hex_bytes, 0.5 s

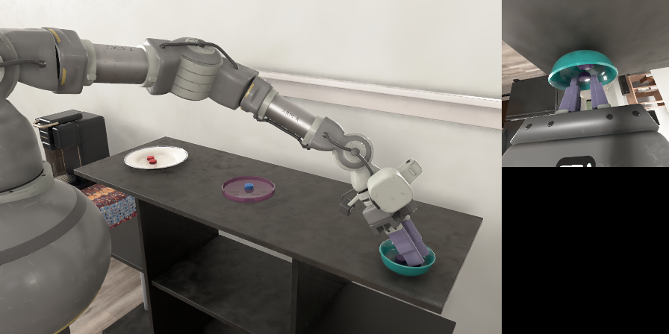R 304 463 684, 52 77 -37, 58 0 82, 22. Camera 1137, 0 38 92, 100 1 0

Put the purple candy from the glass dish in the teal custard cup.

82680382C7FA8037ECDE6
